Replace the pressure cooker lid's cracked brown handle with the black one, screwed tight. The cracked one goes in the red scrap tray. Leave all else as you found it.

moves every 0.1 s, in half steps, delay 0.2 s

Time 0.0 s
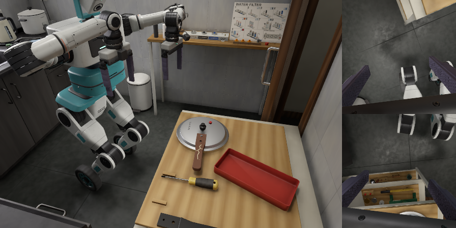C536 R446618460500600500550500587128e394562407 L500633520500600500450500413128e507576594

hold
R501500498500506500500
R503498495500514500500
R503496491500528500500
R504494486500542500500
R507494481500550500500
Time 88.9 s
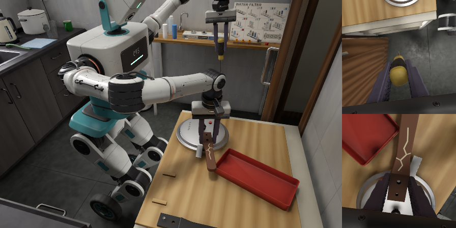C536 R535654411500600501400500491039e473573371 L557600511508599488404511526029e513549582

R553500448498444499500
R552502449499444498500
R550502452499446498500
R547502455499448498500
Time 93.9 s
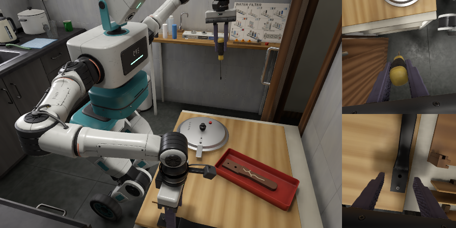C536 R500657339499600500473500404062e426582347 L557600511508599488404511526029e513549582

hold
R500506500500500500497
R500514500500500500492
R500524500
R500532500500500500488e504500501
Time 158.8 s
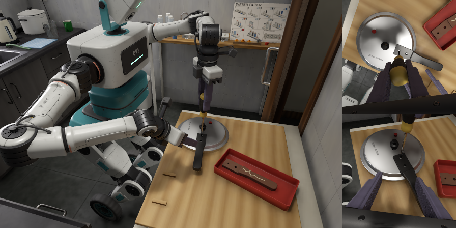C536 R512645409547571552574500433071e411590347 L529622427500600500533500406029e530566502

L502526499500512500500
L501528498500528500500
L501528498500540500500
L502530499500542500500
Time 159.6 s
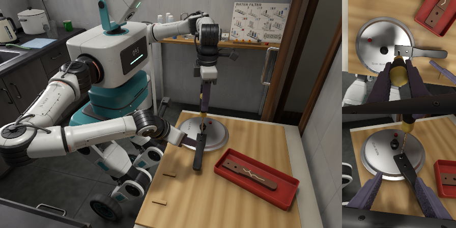C536 R512645409547571552574500433071e411590347 L529622427499600499495499400029e530567501

L500528500500520500500
L502530499500518500500
L502530499500518500500
L502530499500518500500
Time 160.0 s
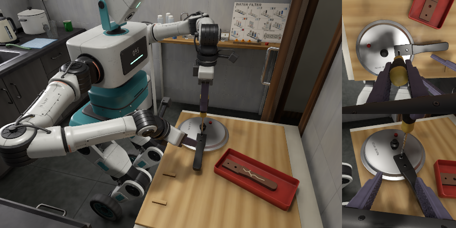C536 R512645409547571552574500433071e411590347 L529622427500600499483499402029e530567501

L502530499500514500500
hold
hold
L500528500502506499500
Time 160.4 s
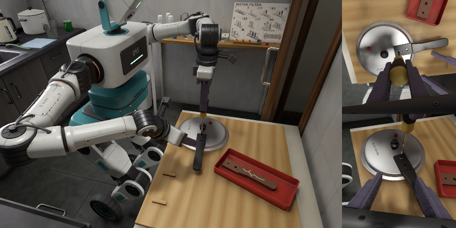C536 R512645409547571552574500433071e411590347 L529622427500600499475499403029e530568501

L500530500
hold
L502530499
hold
hold
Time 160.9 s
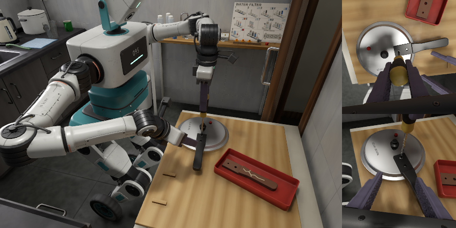C536 R512645409547571552574500433071e411590347 L529622427500600499475499403029e530568501

L502522499500498500500
R501500498500500500493 L500516500500490500500
R499488496500498500500 L502510499
R494474495500496500480 L500504500500496500500
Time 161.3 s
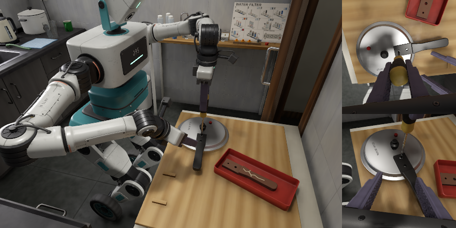C536 R512645409547571552574500433071e411590347 L529622427500600500478500402029e530568501

R491452490499494502500 L500492500
R486436488499492502488 L501476502
R492428494498490501500 L501460504497502503500
R500430506498488501497 L499458504493504504500
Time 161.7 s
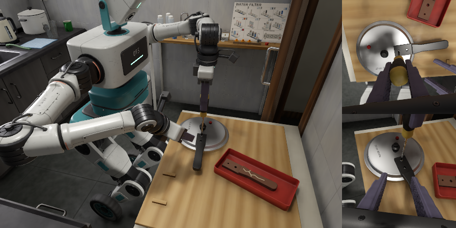C536 R510635407544572554577500436039e409588347 L529620427500600500480500402029e530566501

R514436525497488503500 L503468511482508510500
R527442540499488502496 L504482522471514515500
R534446550498488501500 L505492530462516520500
R536450552498490501500e577474506 L505496530460518518500
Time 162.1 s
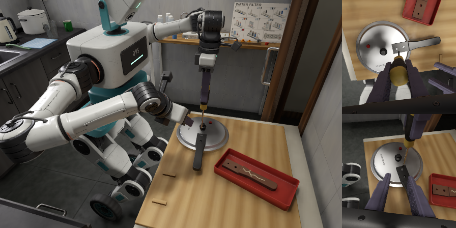C536 R513621412539573556582500443032e418585347 L529613429493599487474485405029e534567511

R533460548498492501500e572474510 L505496530457520517500
R530474543500492500500e557482510 L505494530457518517500
R524496537 L505494530457516515500
R517516528500498500497 L505494530458516515500
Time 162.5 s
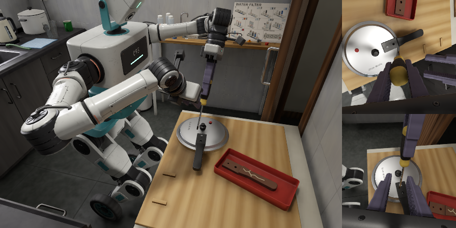C536 R519612421534574558586500449032e430581348 L530612435479590461466456417029e540576529

R512518519 L502494522467512510500
R507514510 L502498514481506506500
R503508503 L500500506492504502500
R501504502
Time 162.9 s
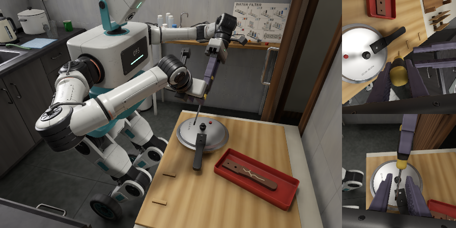C536 R523615427533574558587500450029e438581349 L531611441466573441464432437029e540591549

hold
hold
hold
R501504502 L500498500498500501500
R504510507500500500494
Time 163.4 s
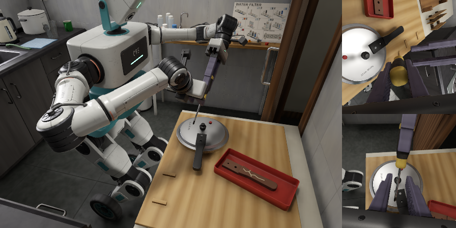C536 R523615427533574558587500450029e438581349 L531611441465572440463431437029e540592549

R508518512
R509524516502500499489
R510526520
R510526520
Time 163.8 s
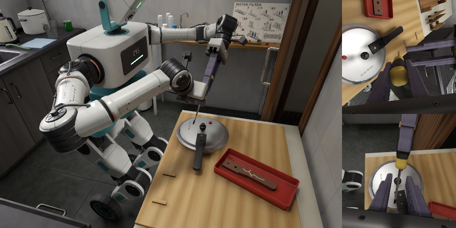C536 R524618429533574558587500450027e439582350 L531611441465572440463431438029e540592549

R508520514
R505514509 L500500500
hold
R501502502499502498497
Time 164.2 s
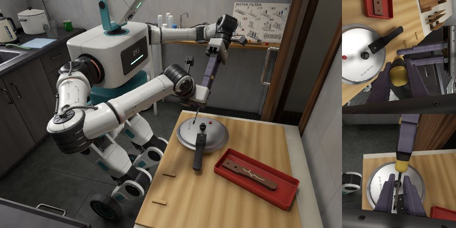C536 R526623433533573559587500450018e443584350 L531611441465572440464431438029e540592549

hold
R499498498500500500500
hold
R500500500500500500485
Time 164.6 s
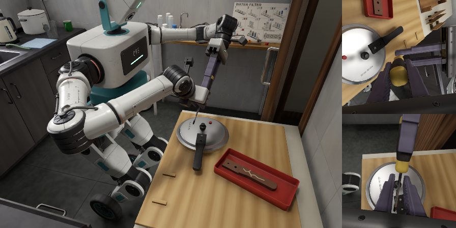C536 R526624433534573559586500450015e442584350 L531611441465572440464431438029e540592549

hold
hold
R500500500
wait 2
L500500500500498500527
hold
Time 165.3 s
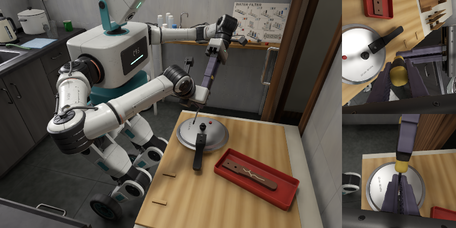C536 R526623433534573559586500450005e442584350 L531611441465572440463431438029e540592549

L500500500500500500500
hold
hold
L500500500
